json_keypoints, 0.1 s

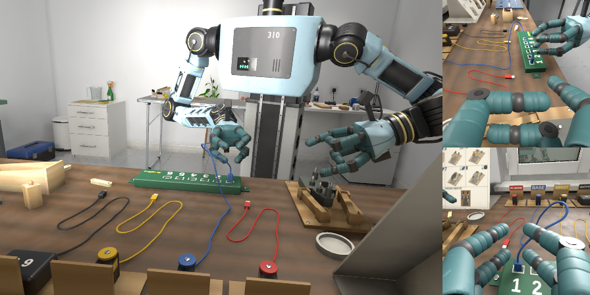R 387 46 822, 82 53 -21, 53 -85 -4, 16, tips 19 -16 131, 19 16 131, -19 15 131, -19 -15 131. L 387 238 851, 28 -84 -46, -95 -32 1, 8, tips 19 45 131, 19 20 93, -19 -44 131, -19 -20 93. Base. Camera 935 287 1002, -86 -42 -27, -45 89 6
{"right": {"points": [287.8, -17.0, 847.4, 377.2, 61.3, 822.8, 396.2, 31.0, 821.4], "thumb": [18.6, -16.3, 131.1], "index": [18.6, 15.7, 131.3], "middle": [-18.6, 15.5, 130.7], "ring": [-18.6, -15.0, 131.3]}, "left": {"points": [352.7, 339.6, 906.0, 373.3, 233.8, 851.4, 400.3, 243.0, 851.2], "thumb": [18.6, 44.7, 131.1], "index": [18.6, 20.0, 93.5], "middle": [-18.6, -44.3, 131.2], "ring": [-18.6, -20.1, 93.5]}, "base": [0.0, 0.0, 0.000]}

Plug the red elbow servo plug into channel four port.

{"right": {"points": [308.5, -25.9, 879.8, 378.3, 64.4, 838.5, 402.5, 37.7, 836.8], "thumb": [18.6, -15.8, 131.1], "index": [18.6, 15.9, 131.4], "middle": [-18.6, 15.9, 130.4], "ring": [-18.6, -15.6, 131.0]}, "left": {"points": [354.4, 324.9, 900.2, 375.0, 219.1, 845.6, 401.9, 228.3, 845.4], "index": [18.6, 20.0, 93.4], "middle": [-18.6, -44.2, 131.3], "ring": [-18.6, -20.0, 93.6]}, "base": [0.1, 0.0, 0.000]}
